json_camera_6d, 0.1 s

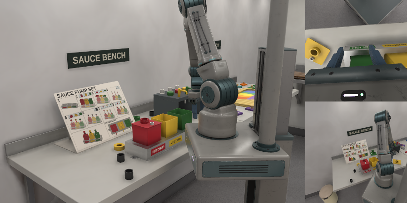R 234 66 1466, 7 98 19, -65 19 -74, 62. Base. Camera 564, -1 -97 -25
{"arm": {"position": [0.234, 0.066, 1.466], "rotation": [0.761, 0.070, -0.645, -0.646, 0.190, -0.740], "gripper": 0.062}, "base": [0.000, 0.000, 0.000]}

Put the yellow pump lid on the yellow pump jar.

{"arm": {"position": [0.263, 0.069, 1.515], "rotation": [0.791, 0.042, -0.610, -0.605, 0.203, -0.770], "gripper": 0.062}, "base": [0.000, 0.000, 0.000]}
